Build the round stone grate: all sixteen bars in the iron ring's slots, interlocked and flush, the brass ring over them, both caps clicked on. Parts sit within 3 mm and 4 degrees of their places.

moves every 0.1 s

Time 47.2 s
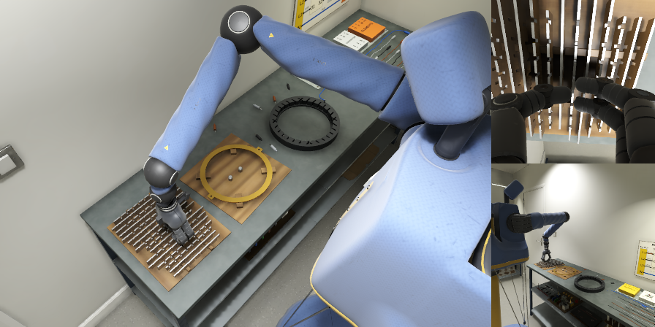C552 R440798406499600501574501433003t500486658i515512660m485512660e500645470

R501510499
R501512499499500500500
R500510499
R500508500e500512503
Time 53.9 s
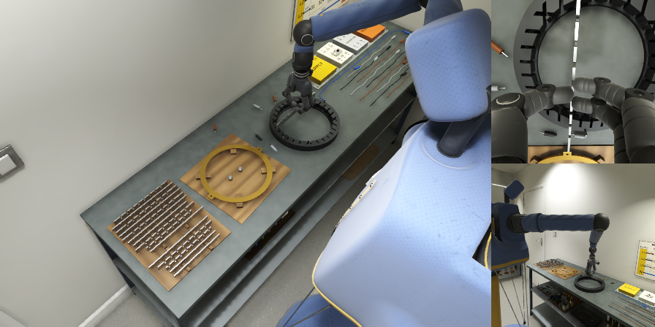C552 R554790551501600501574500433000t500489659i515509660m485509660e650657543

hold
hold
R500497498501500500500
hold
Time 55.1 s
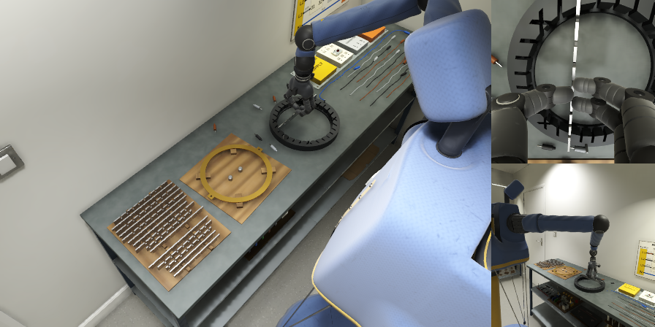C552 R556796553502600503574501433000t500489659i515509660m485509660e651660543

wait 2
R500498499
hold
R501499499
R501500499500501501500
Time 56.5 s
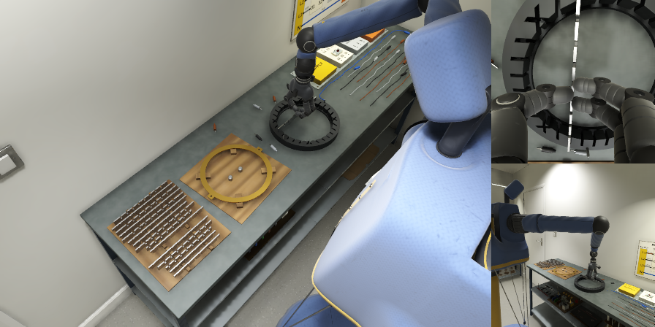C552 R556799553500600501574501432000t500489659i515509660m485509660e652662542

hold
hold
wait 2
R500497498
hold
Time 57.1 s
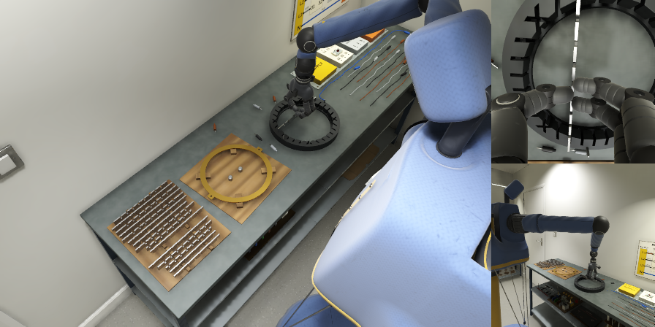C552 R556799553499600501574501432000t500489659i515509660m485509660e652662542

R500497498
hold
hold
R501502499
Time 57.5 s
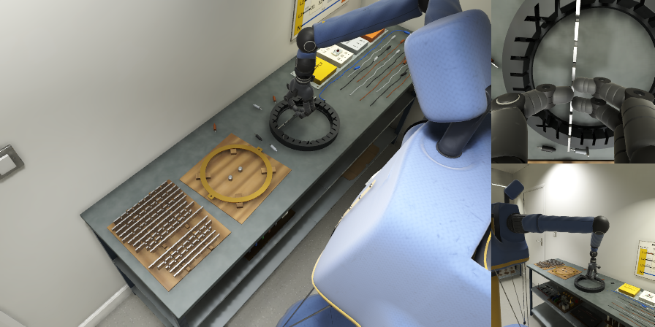C552 R556799553499600501574501432000t500489659i515509660m485509660e652662542

R501506499499500500500
R501508498
R500507498
R500504498
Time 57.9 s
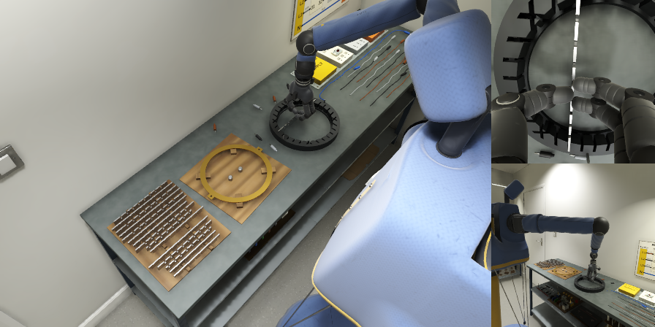C552 R556803553500600500574500432000t500489659i515509660m485509660e651663543

R500501499
R500499499
hold
hold
R500498498t500506496i500496498m500496498
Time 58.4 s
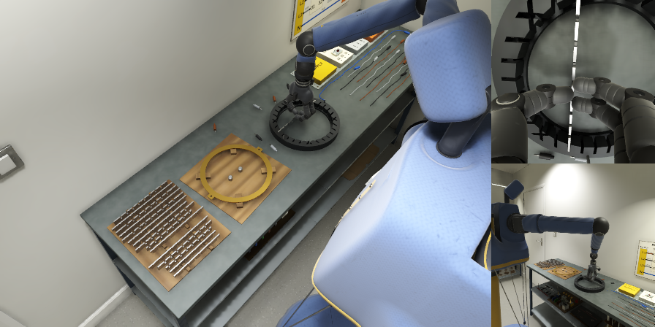C552 R556803553500600500574500432000t500489659i515509660m485509660e651664543

Rt500502498i500499499m500499499
Rt500499500i500501500m500501500
Rt500497500i500502500m500502500
Ri500503500m500503500
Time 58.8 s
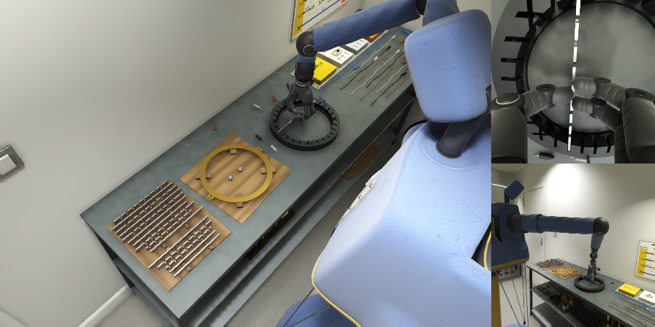C552 R556803553500600500574500432000t500489659i515509660m485509660e651664543

hold
R500497499
R499490498e499495500
R496482495
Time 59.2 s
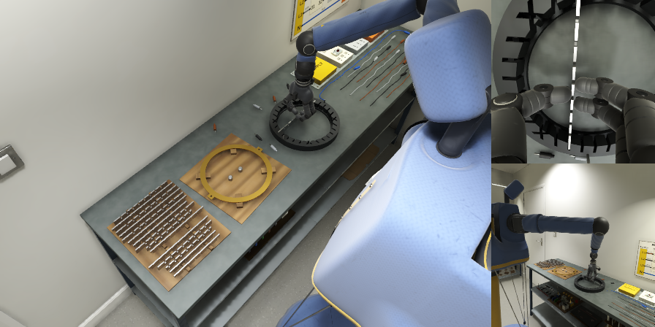C552 R556803553500600500574500432003t500486659i515512660m485512660e651663543

R486477484
R476477473
R468482464
R464490460e462496505
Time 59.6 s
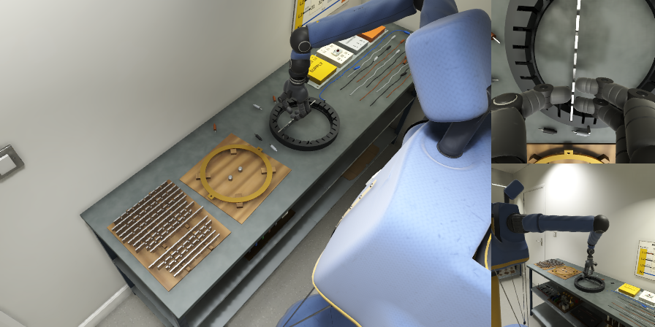C552 R547793543499600501574501432003t500486659i515512660m485512660e645660544

R463495458e459497505
R463497458e458498504
R463498459
R463500458
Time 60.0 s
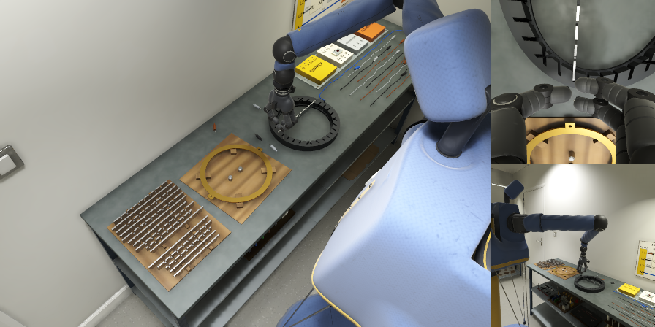C552 R533793528499600500574501432003t500486659i515512660m485512660e627658545

R462498459
R462498458e453501498
R462498458
R462498458
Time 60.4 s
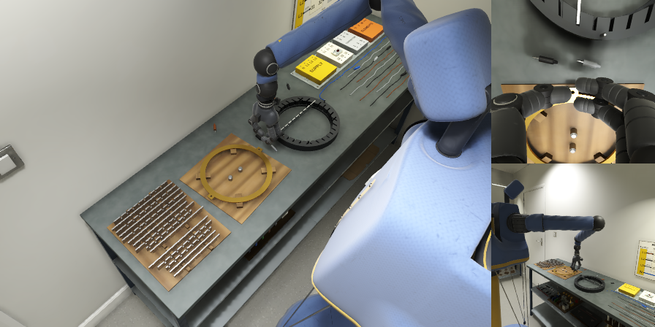C552 R515793509500600500574501432003t500486659i515512660m485512660e606659544

R463499458
R463499459e451502490
R463499459
R462498459
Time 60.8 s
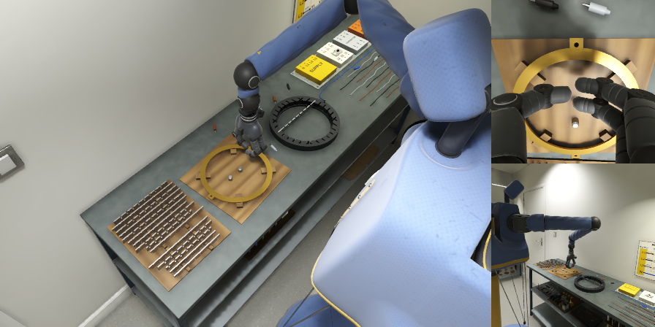C552 R499793492500600500574500432003t500486659i515512660m485512660e584660540

R462499458
R462498459
R463498459501500500500e452504480
R463498459e451502477
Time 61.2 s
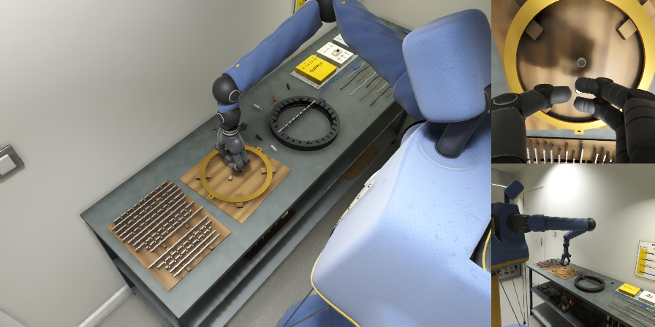C552 R483793475500600500574500432003t500486659i515512660m485512660e563662532

R462499458e453504476
R462498458e455506474
R463500458e457509473
R462498459e459506473
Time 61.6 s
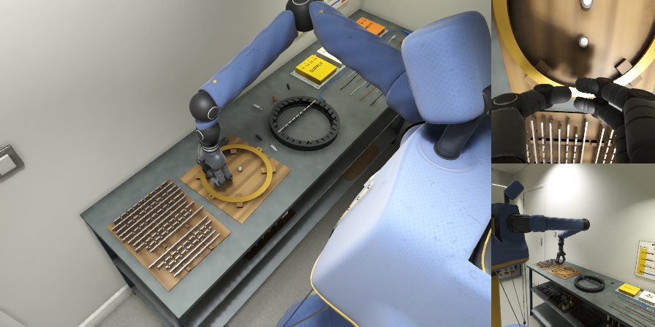C552 R468793458500600501574500432003t500486659i515512660m485512660e543664521

R462499459e459506470
R463500458e460508469
R462498458e461507467
R462498458e462507465
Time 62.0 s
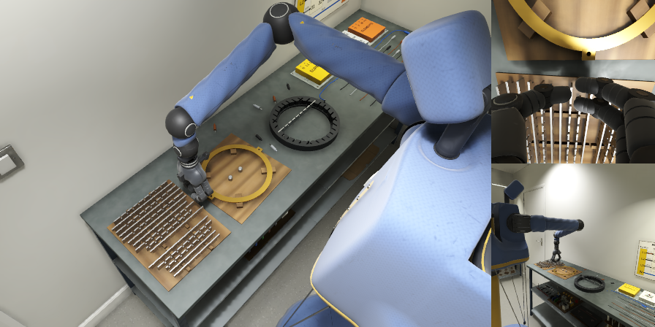C552 R452793441500600500574500432003t500486659i515512660m485512660e526666507

R462500459e463507463
R463501459e465506461
R464503461
R467506464
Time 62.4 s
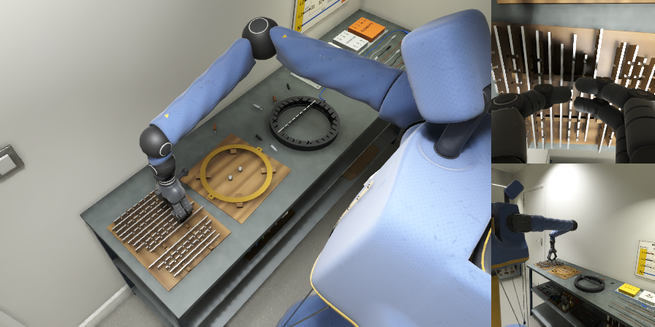C552 R436793424500600500574500432003t500486659i515512660m485512660e511668491

R476511473
R485510483
R494506492
R499502497
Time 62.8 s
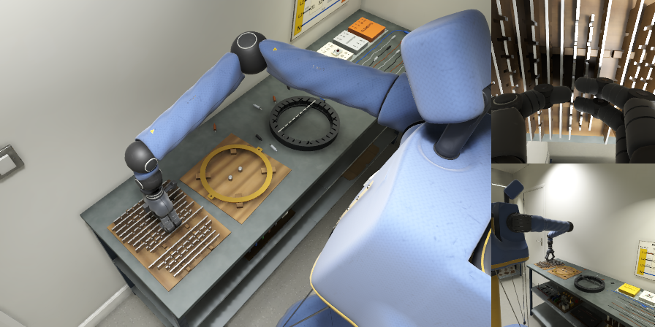C552 R429798416500600500574500432003t500486659i515512660m485512660e505672482

hold
hold
hold
hold
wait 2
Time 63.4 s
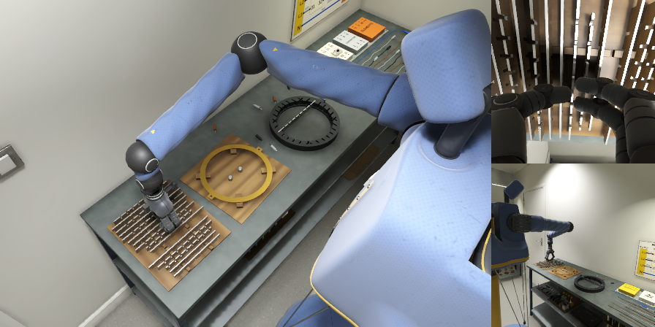C552 R429798416500600500574501432003t500486659i515512660m485512660e505672482

R501505500
R501511501
R501513500
R500510499
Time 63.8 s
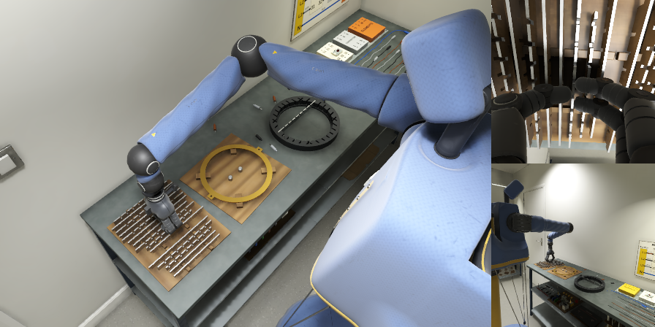C552 R429802417500600500574500432003t500486659i515512660m485512660e505675482

R500508499
R501505499
R501502499
R501502499
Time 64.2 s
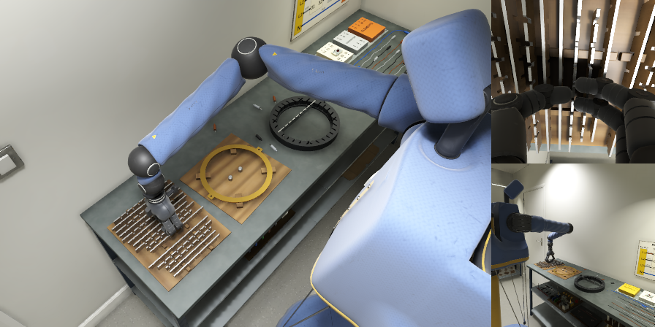C552 R429804417499600500574501432002t500487658i515512660m485512660e505676482

hold
hold
Rt500504501i500495500m500495500
hold
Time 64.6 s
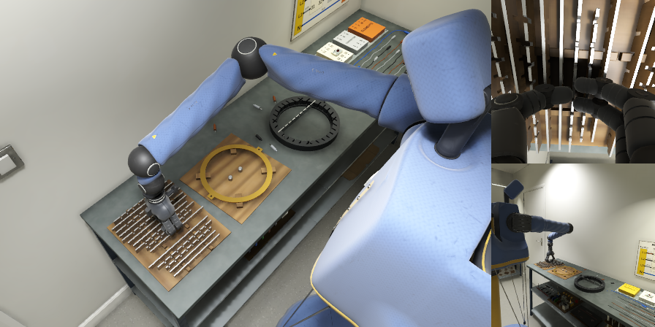C552 R429804417499600500574501432000t500489658i515510660m485510660e505676482

hold
Rt500500499i500500499m500499499
Rt500503498i500498498m500497498
Rt500506496i500496497m500495497
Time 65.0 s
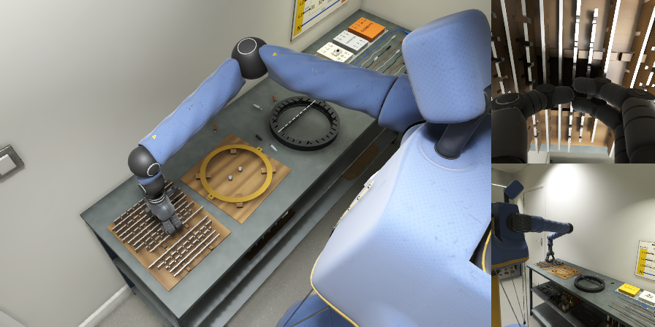C552 R429804417499600500574501432000t500489658i515509660m485509660e505676482

hold
Ri500495497m500495497
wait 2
R501500499
R501498499
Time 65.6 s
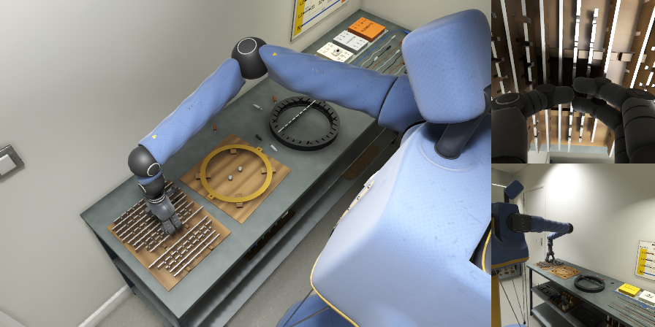C552 R429804417499600500574501432000t500489658i515509660m485509660e505676482

R501496499
R500493499
R500492499
hold
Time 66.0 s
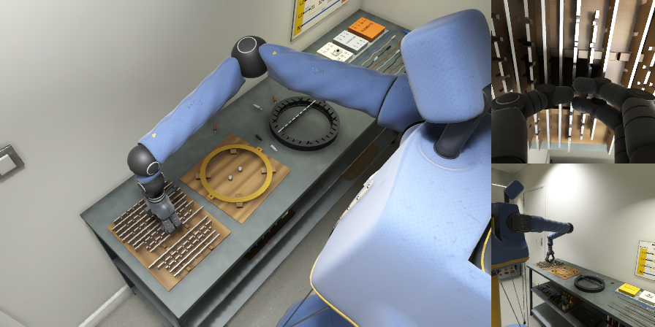C552 R429802417500600500574501432000t500489658i515509660m485509660e505675482

hold
hold
R500491499
R501484499
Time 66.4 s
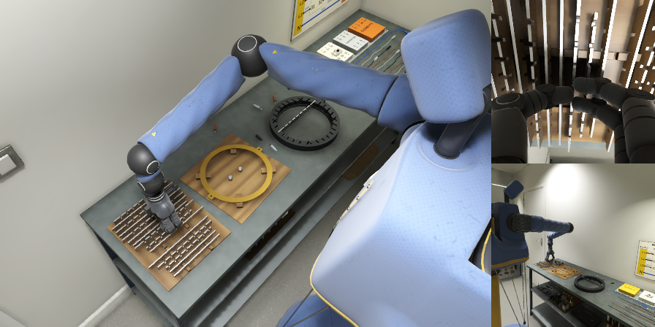C552 R429800417499600500574501432000t500489658i515509660m485509660e505675482

R501478499
R504478502e502482504
R515478511
R527480522e517467524
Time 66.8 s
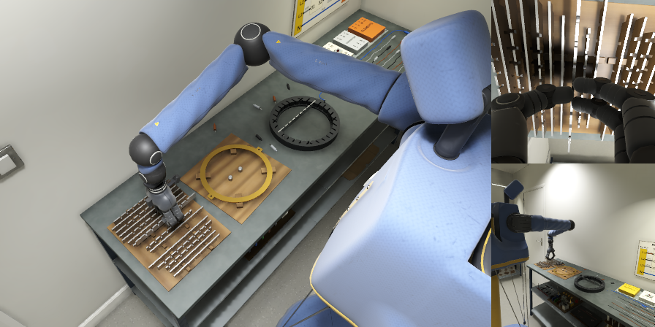C552 R431793419499600501574501432000t500489658i515509660m485509660e508667486

R537486530e525474532
R541491535e531484537
R544497536e536495541
R543497537e537494539
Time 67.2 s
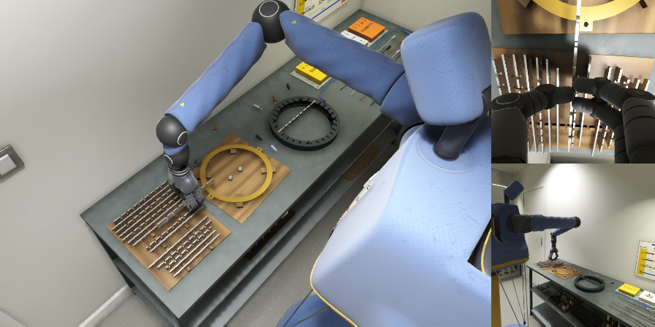C552 R447789433499600501574501432000t500489658i515509660m485509660e520659501

R543499536
R543499535
R543498535
R543498536e540495529
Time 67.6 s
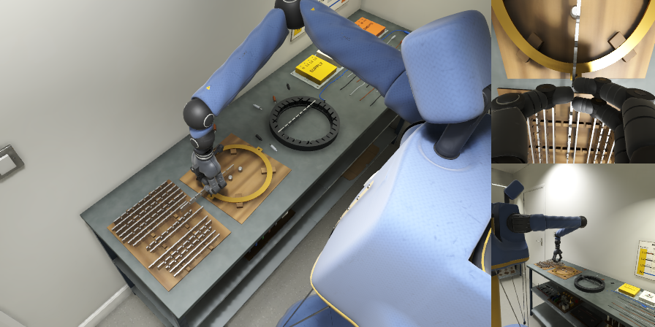C552 R465789448499600501574501432000t500489658i515509660m485509660e537657516

R544499536501499498500
R543498535
R542497535500500499500t500507496i500495498m500494497e551506531
R542499535e554508530
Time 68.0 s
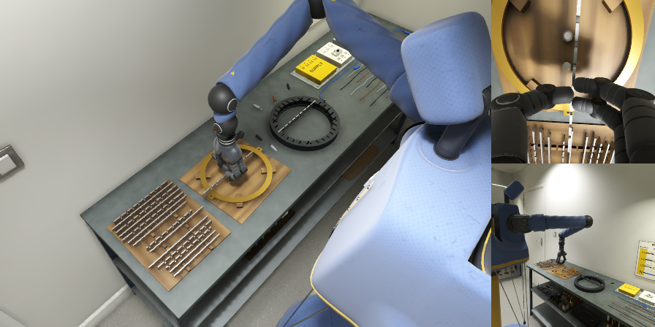C552 R485789466500600501574501433000t500490658i515509660m485509660e556656528

R543499536e552503525
R543499536e551498521
R543497535e553498519
R543498535e554498517
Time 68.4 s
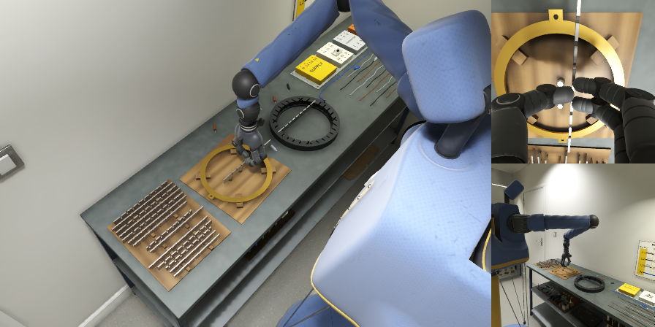C552 R503789482500600501574501433000t500490658i515509660m485509660e578656538

R543498535
R542499535501500499500
R543499535
R542498535e557498508
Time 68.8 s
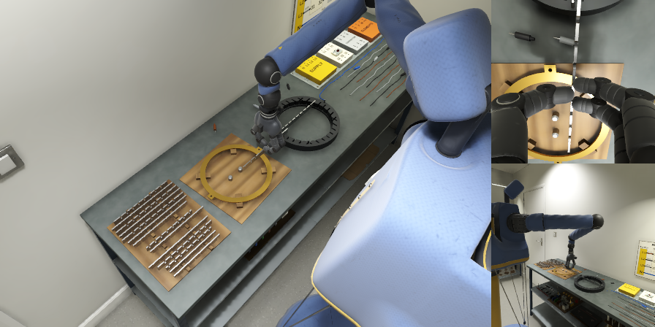C552 R519789495500600502574501433000t500490658i515509660m485509660e602655544

R543498535e560498506
R542498535e558500503
R543498535e558502500
R542498536e558502498
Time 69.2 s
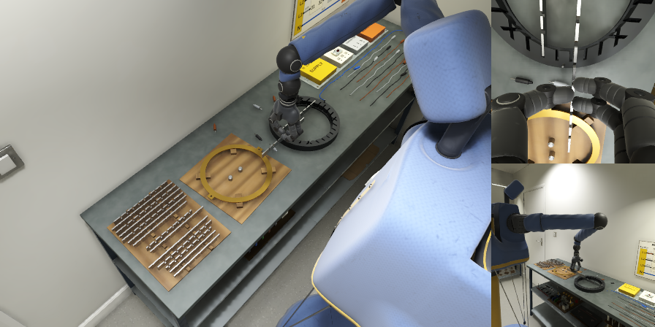C552 R539789513501600502574501433000t500490658i515509660m485509660e626655545

R542498536e558502496
R542498536
R542499535
R542500534
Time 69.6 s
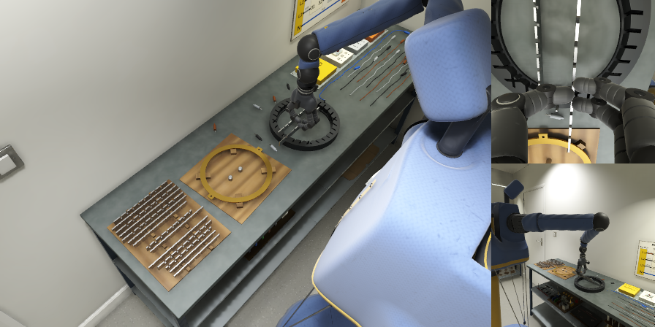C552 R557789529501600502574501433000t500490658i515509660m485509660e650656543

R540504533
R536508530
R524512520
R512513509
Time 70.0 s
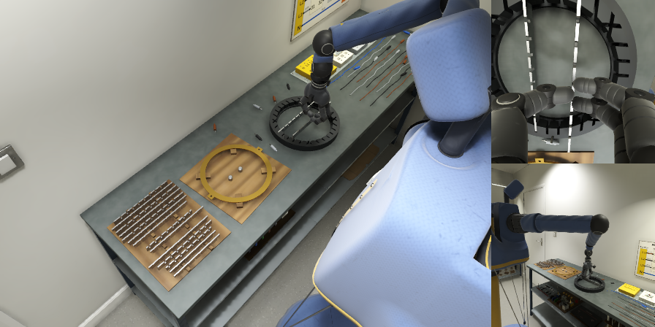C552 R570794540501600502574500433000t500490658i515509660m485509660e666660539

R503508502
hold
R500498498501499500500
hold
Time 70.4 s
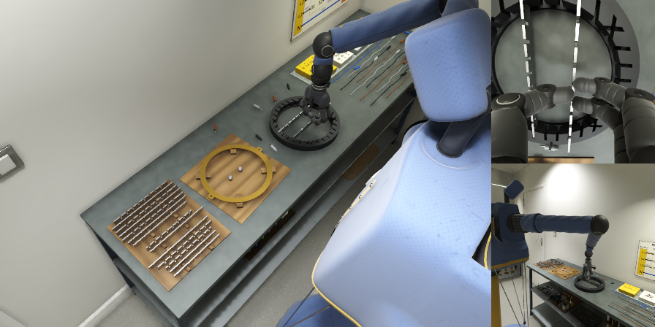C552 R571796540501600502575501433000t500490658i515509660m485509660e666661539

R500498499501500500500
R500498499
hold
hold
hold
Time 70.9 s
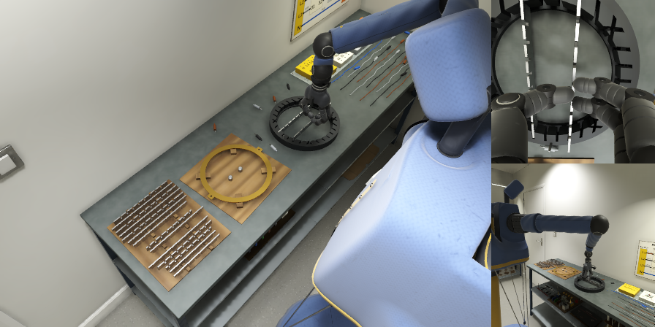C552 R571796540501600503574501433000t500490658i515509660m485509660e666661539

R500497498
R499497498
hold
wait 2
R500499499
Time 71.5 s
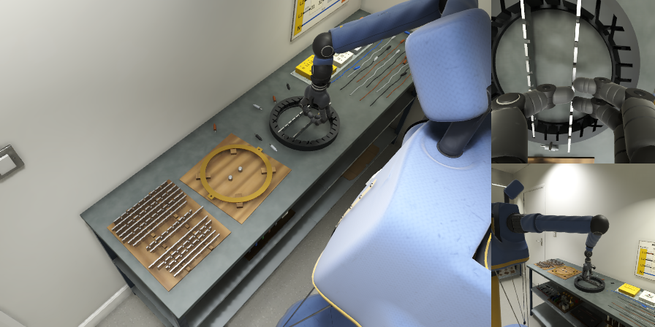C552 R570796540501600503574501433000t500490658i515509660m485509660e666661539

R501500499
R500501499
R500502499500501500500e500507500
R499502498e500509500
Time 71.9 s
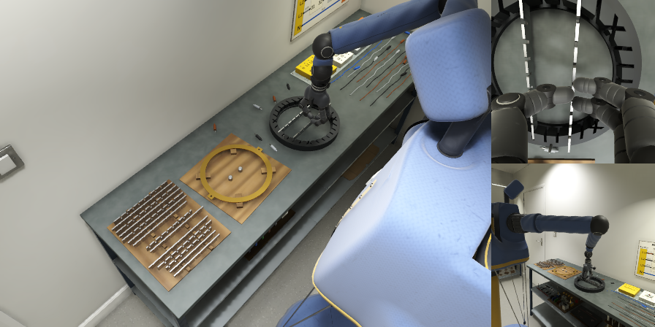C552 R570797540501600503574501433000t500490658i515509660m485509660e666662539

R500501497e501510500
R500501498499500501500
R501502499
R501501499499500501500
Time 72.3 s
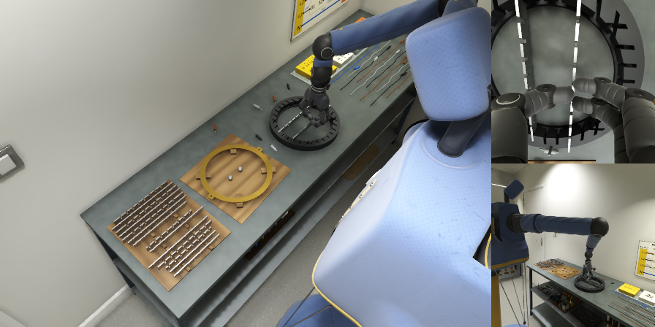C552 R570799540501600502574500433000t500490659i515509660m485509660e667665538

hold
hold
R500502499500499501500
R501506499
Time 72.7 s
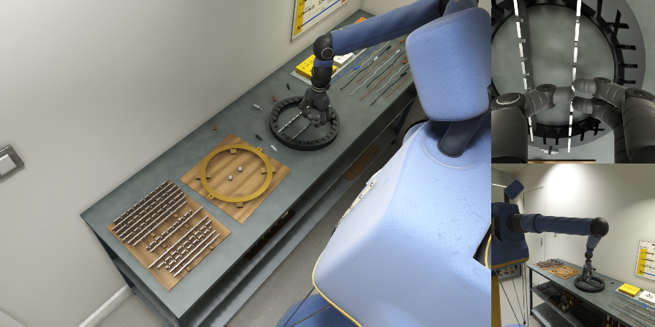C552 R570799540500600501574501433000t500490659i515509660m485509660e668665538

R501508499
R500507498
R500504498
R500501499
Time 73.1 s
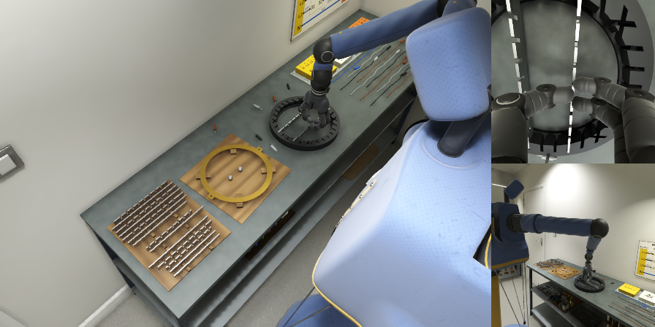C552 R570803540500600501574501433000t500490659i515509660m485509660e667666539

R500499499
hold
Rt500507495
hold
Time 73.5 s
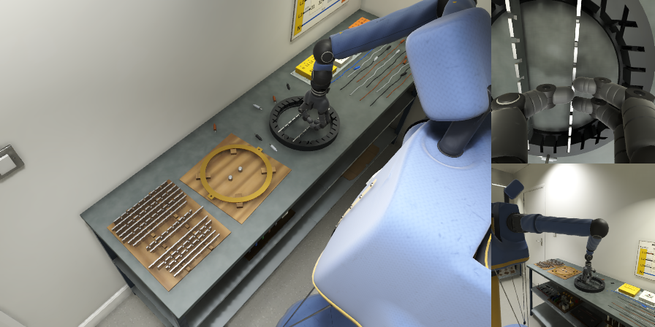C552 R570803540500600501574501433000t500490658i515509660m485509660e667667539

R500499499t500506496i500496498m500496498
Rt500502498i500499499m500498499
Rt500499500i500501500m500501500
Rt500498500i500502500m500502500
Rt500496500i500504500m500504500
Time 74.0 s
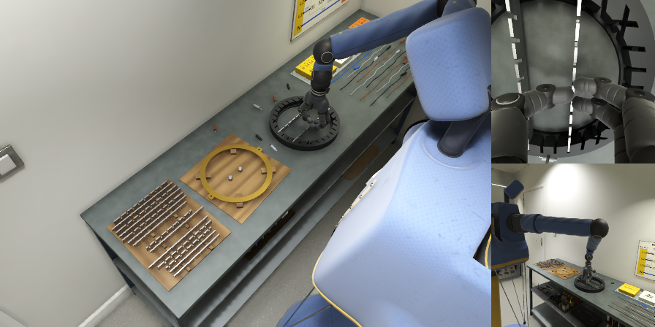C552 R570804540500600501574501433000t500489658i515509660m485509660e667667539

Rm500504500
hold
hold
R500497498
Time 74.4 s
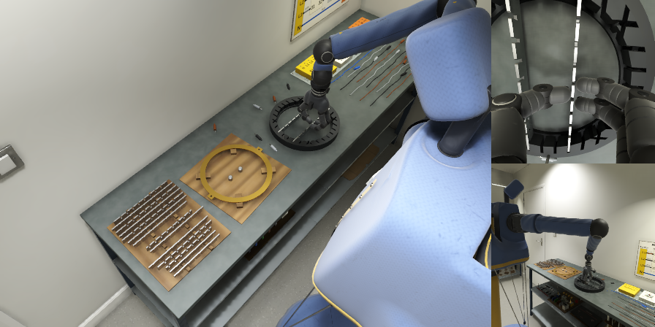C552 R570804540500600501574501433005t500486658i515513660m485513660e667667539

R499490497
R496481495
R485476485499500500500
R474476475
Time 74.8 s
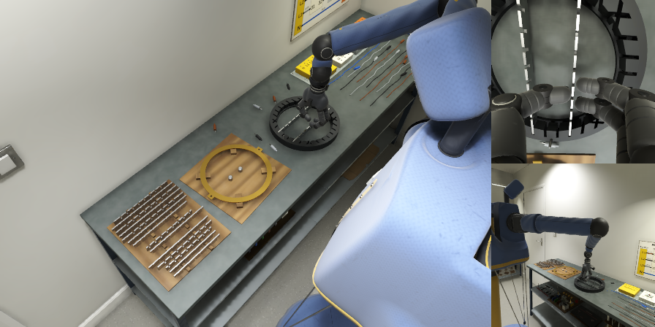C552 R566796536499600500574501433005t500486658i515513660m485514660e666665539

R464482466e463492510
R461490463500500499500e454492512
R459495462e449496510
R459497461499500499500
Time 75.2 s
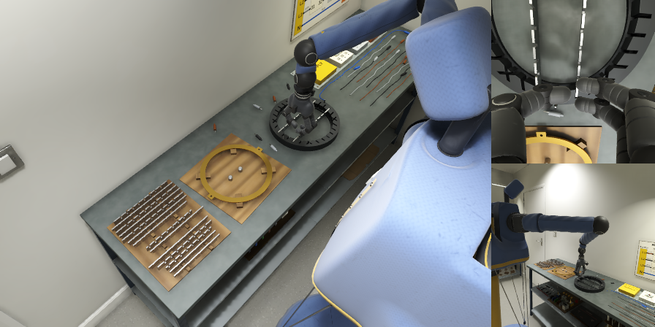C552 R550793521500600500574500433005t500486658i515513660m485514660e648662543

R461499461
R459497462499500499500
R460499461e444502503
R459498461e446501501
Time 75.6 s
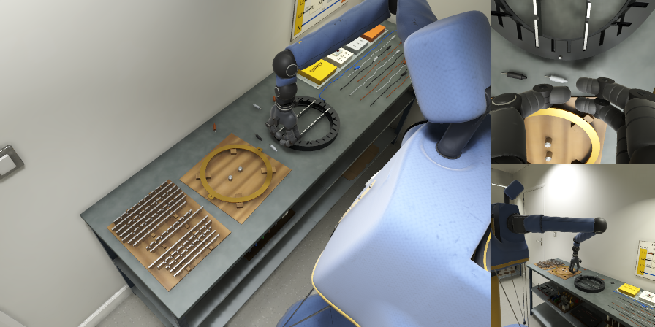C552 R533793505502600499574498433005t500486658i515513660m485514660e624663546

R460499462499500500500e447503498
R459499462e447504496
R459498462499500500500e446504493
R460498462e447504491
